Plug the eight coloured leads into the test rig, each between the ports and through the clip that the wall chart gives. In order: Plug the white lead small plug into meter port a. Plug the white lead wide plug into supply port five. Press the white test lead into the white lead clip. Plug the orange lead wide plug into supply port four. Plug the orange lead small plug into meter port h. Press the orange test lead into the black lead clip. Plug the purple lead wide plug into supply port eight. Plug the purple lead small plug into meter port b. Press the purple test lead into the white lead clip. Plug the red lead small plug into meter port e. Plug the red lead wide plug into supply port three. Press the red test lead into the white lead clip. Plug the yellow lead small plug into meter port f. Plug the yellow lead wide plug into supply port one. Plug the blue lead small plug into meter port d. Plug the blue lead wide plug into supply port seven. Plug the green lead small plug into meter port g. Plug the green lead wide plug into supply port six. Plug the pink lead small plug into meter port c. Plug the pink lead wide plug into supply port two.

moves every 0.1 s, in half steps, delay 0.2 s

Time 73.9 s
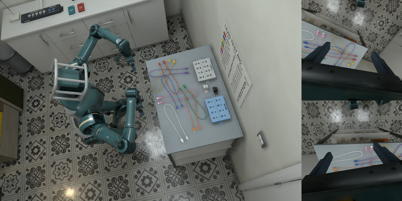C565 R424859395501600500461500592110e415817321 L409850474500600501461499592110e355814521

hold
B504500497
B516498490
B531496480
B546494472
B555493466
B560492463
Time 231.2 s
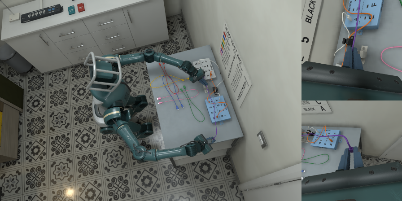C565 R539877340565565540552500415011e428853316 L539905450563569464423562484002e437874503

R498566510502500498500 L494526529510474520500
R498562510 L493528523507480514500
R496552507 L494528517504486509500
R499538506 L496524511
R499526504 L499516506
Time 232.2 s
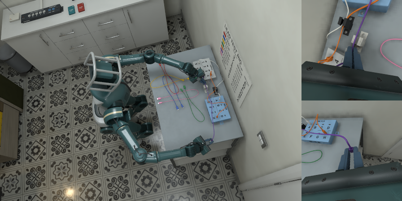C565 R538898343565564541553500415011e427860314 L537913458556581484419550470002e438872498

hold
L502510500502498500500
L502518500
L500520500
L500518502
L498514502
L496512499
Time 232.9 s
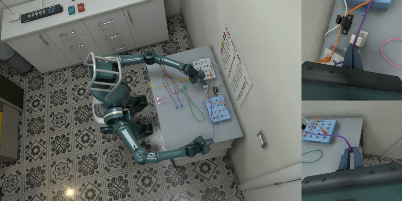C565 R538898343565564541553500415011e427860314 L537916458556581485419550470002e438873498

L500510500
L506510501
L506510501
L500510500
L492506498
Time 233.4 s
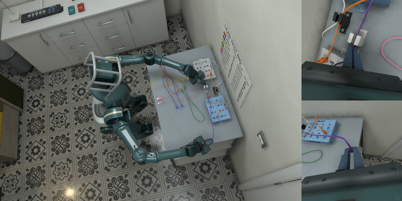C565 R538898343565564541553500415011e427860314 L537919458556581485419550470002e438875497

L486502497
L488500498
L494502499
hold
hold
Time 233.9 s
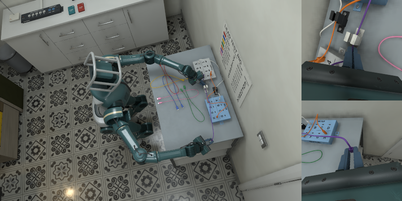C565 R538898343565564541553500415011e427860314 L535920458556581485419550470002e437876500

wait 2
R489504506497500504500 L498500500
R474506515495500505500 L494500499
R453510529492498511500 L488502498
R437514540489496516500 L484504497
R417518548486494520500 L484504497
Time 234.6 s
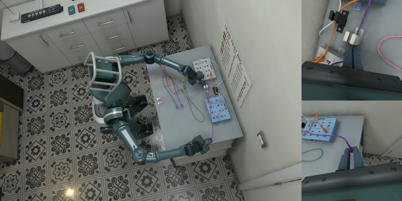C565 R536899344564566539553500415011e426860313 L535920458556581485419550470002e437876501

R403520554483492523500e467494483 L484504497
R394516552483492525500e467498483 L489502496
R392512547483492525500e472502486 L492502498
R391508545483492525500e476500489
R390506547483492525500
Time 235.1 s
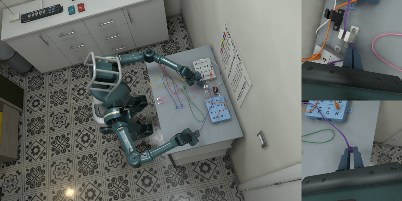C565 R514903356550580532557498418011e417859308 L531921457556581485419550469002e436877505

R398504551485492523500
R409506555487494522500 L500498498500500500521
R443510558489498516500
R482512560492504509500 L502498500
R529512559498510500500 L505498503
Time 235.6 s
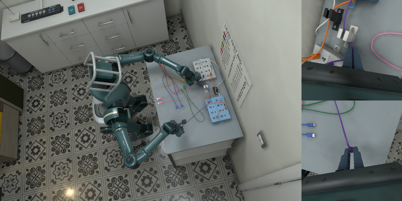C565 R488904369532592523561498421011e414859307 L531921457556581485419550470006e436877505

R566508558502514490500 L505496503
R591500553506518483500e563466550 L502490502
R604494552508520479500e562468556 L497482505
R611486547508520479500 L488470508
R613484546508518479500 L480458506
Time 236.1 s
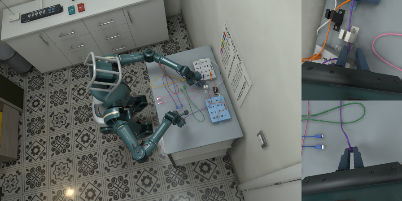C565 R496906384536592517554495416011e428851317 L531920457556581485419550470023e436876505

R611480545509518477500 L472438509
R611480545509518477500 L468422516498496502506
R611480545511518478500e551498570 L463420533495488505500
R614482544511518478500e548498575 L457428550491480506500
R612482543511516478500 L448444573486470509500
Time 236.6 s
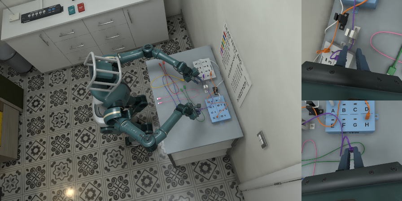C565 R525902396555582516538493408011e444847333 L526907460556581485419550468024e435870512

R609484545513516478500 L440462592482462511500
R600494541512514480500 L436474605481456512500
R585504534509512484500 L433482609479452512500
R565516523507508487500 L432484611479450512500
R546524515504504491500 L432486613479448512500
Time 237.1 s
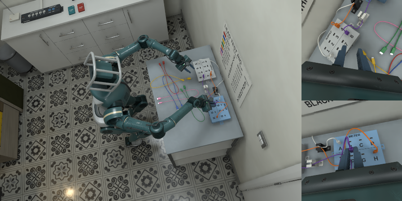C565 R552899408570570515523498403011e455850353 L512894479554584490429539441029e426865531

R527530506 L434484615482448511500
R516530501 L432484615482448511500
R508526500 L432486613482448509500
R506516499 L432486613480448508500
R502508500 L432486613482448507500
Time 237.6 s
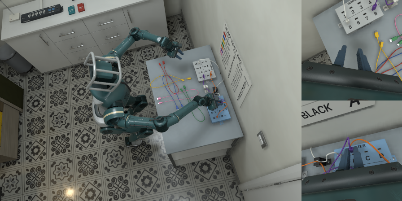C565 R563905412575565515520500402011e459857363 L494889508550587499461521410029e409865550

L434484611483448505500
L441484600487452503500
L448486583489460504500
L463490560491472502500
L476494540494482501500
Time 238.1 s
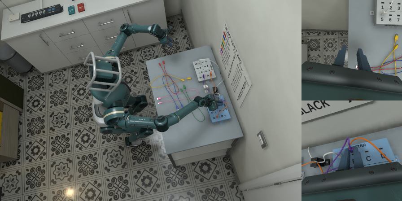C565 R563907412575565515520500402011e460859364 L477885536545589506505505400029e390865562

L490498520498490502500
L496500507
hold
hold
R496506499
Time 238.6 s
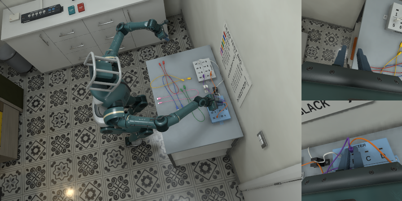C565 R563907412575565515520500402011e460859364 L471883545543590509520500402029e384865564

R494514499
R496516499
R500512500
R502510500
R502512502
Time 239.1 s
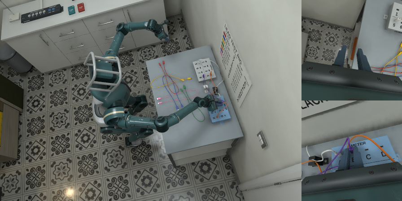C565 R563909412575565515520500402011e460859363 L471883545542590509520500402029e384865564

R500518502
R500522500
R500528500
R500532500
R500530500
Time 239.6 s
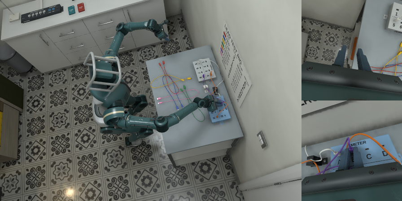C565 R563911412576564515520500402011e460860363 L471883545543590509520500402029e384865564

hold
R500518500
R500512500
R500502500
R500496500
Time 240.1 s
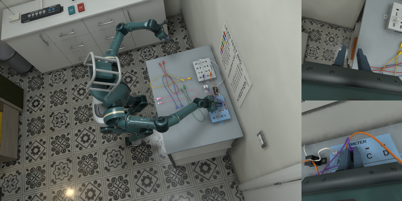C565 R563912412576563515520499402011e460861363 L471883545543590509520500402029e384865564

R500494500
hold
hold
R500494500500502498510
R500496500500502498509
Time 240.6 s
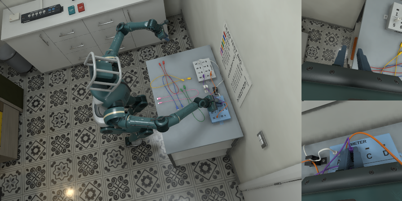C565 R563912412575565515520499402011e460861364 L471883545542590509520500402029e384865564

R498500500500500500500
hold
hold
hold
R494498499e500490498
R486490497
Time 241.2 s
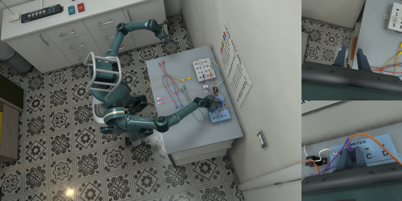C565 R563912412575564514519500402020e460861364 L471883545543590509520500402029e384865564

R476472495
R465456493
R454442497502500502500
R444436505505502507500
R434440525512504513505
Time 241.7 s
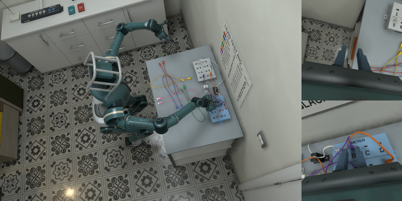C565 R558907411575564514519500402020e458855359 L471883545542590509520500402029e384865564

R425454548518508520500e486458491
R416474571523512529500e494468509
R408494589527516538500e503482525
R404508601528518542500e507492534
R401512604528518542500e510496541
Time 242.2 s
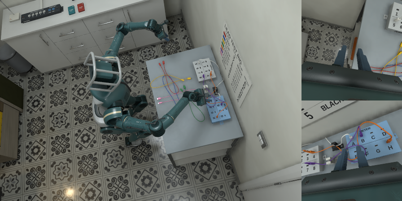C565 R540894420567572519513514402025e454845353 L471883545543590509520500402029e384865564

R401510606528520544500e509496545
R401508604527522546500
R402508602525522546500
R402510602523522546500
R402508602519522547500
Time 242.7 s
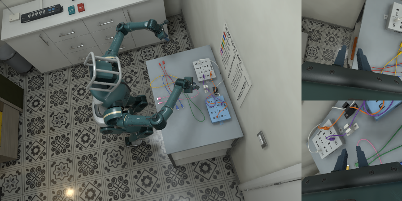C565 R515896446541586530486538409025e456843364 L471883545542590509520500402029e384865564

R403506605519522547500
R404506603517522546500
R402506602515522548500
R402504602512522549500
R402504602512522549500
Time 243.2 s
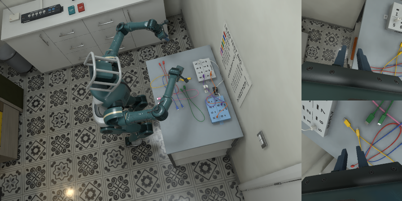C565 R489898473511591541451541423025e459847379 L471883545542590509520501402029e384865564

R407506597511522547500
R412512592507520546500
R422524582506516542500
R435538568503514535500
R453548550503512527500
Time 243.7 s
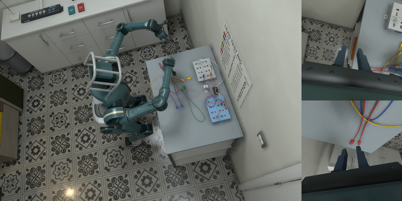C565 R465900499481584550424520439025e457854398 L471883545542590509520501402029e384865564

R467552534502508521500
R480546520502504513500
R487534514502502509500
R492520509501502504500
hold
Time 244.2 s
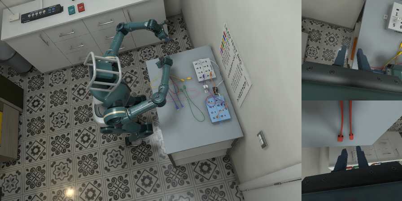C565 R453912512467577554416502446025e455865408 L471883545542590509520500402029e384865564

hold
hold
R500510500500508500500
R498522500500514500500
R498534498500518500500
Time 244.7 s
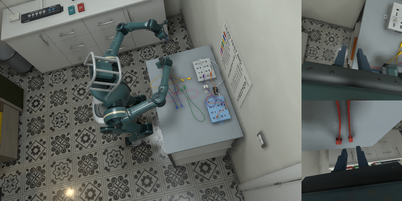C565 R452914513466576555415500447025e455867409 L471883545543590509520500402029e384865564

R498536500500518500500
R498530500
R498518500
R500510500
hold
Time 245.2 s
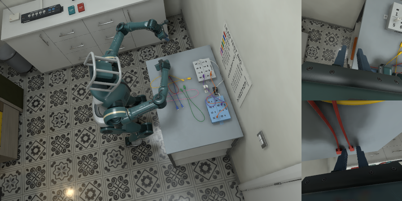C565 R451922513473576559409500458025e456868406 L471883545543590509520500402029e384865564

hold
R500504500498500500475
hold
hold
hold
hold
